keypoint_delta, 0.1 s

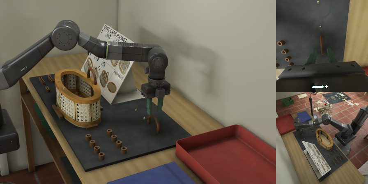R 95 728 1327, 0 100 0, 89 0 46, 36. Base. Camera 824, 2 44 90, 100 -4 0

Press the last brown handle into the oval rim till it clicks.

R500501500 B500500500
